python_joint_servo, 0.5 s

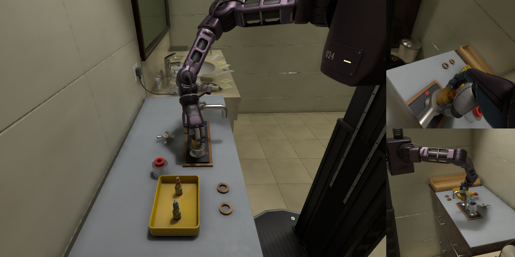R joints 89 35 -130 86 -36 33 92, 456 -94 912, 0 0 -100, -13 99 0, 32, tips 13 16 104, 20 60 105, 5 62 105, -8 36 47, -18 35 43. Torso joints 774. Base. Camera 504 477 1321, -5 -84 -54, -100 8 -3
arm.servo_j([1.550, 0.611, -2.277, 1.507, -0.622, 0.583, 1.612])
arm.gripper.move(0.032)
arm.move_thumb(0.013, 0.016, 0.104)
arm.move_index(0.020, 0.060, 0.105)
arm.move_middle(0.005, 0.062, 0.105)
arm.move_ring(-0.008, 0.036, 0.047)
arm.move_little(-0.018, 0.035, 0.043)
torso.move(0.774)
base.move(0.000, 0.000, 0.000)

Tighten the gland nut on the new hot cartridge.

arm.servo_j([1.569, 0.629, -2.300, 1.554, -0.633, 0.500, 1.687])
arm.gripper.move(0.017)
arm.move_thumb(0.013, 0.029, 0.102)
arm.move_index(0.019, 0.054, 0.104)
arm.move_middle(0.005, 0.055, 0.104)
arm.move_ring(-0.009, 0.035, 0.047)
